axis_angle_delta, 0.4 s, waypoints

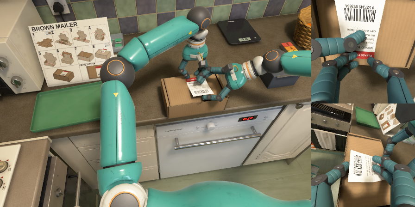R 500 24 1054, 3 82 -57, 92 20 34, 50, tips 0 -38 144, 12 29 146, -12 29 147. L 575 62 1043, 1 -1 -100, -25 97 -1, 21, tips 0 18 146, 12 -21 148, -12 -18 148. Base. Camera -21 126 1617, 61 9 -79, 9 -100 -5

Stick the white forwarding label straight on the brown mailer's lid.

right position: -0.8 -0.1 -0.2; rotation: -0.24 0.97 0.00 6.0; gripper: 4.3; thumb: 0.0 0.8 0.2; index: 0.0 0.0 0.0; middle: 0.0 0.0 0.0
left position: 0.2 0.3 -1.0; rotation: 0.89 0.32 0.32 1.0; gripper: 1.8; thumb: 0.0 -0.1 0.0; index: 0.0 0.2 0.0; middle: 0.0 0.2 0.0
base: 0.0 0.0 0.0
